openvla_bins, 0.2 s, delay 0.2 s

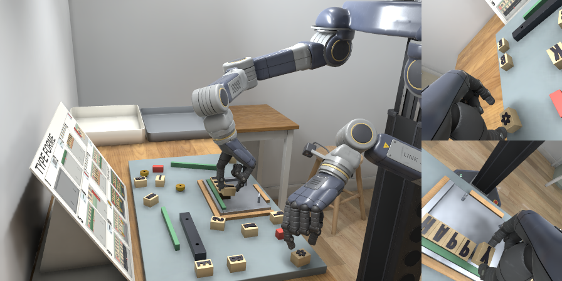R 49 114 969, -25 93 28, 94 16 32, 16, tips 15 25 124, 15 68 125, 7 45 63, -10 43 56, -22 42 51. L 182 200 760, -5 99 10, 87 -1 50, 23, tips 15 -20 124, 15 -73 125, 6 -43 74, -10 -40 66, -21 -40 59. Base. Camera 518, 3 -94 -35

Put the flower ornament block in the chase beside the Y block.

126 134 131 128 128 128 2 128 128 128 128 128 128 128 128 128 128 128 128 128 128 128 128 135 131 128 128 128 63 128 128 128 128 128 128 128 128 128 128 128 128 128 128 128 128 128 128
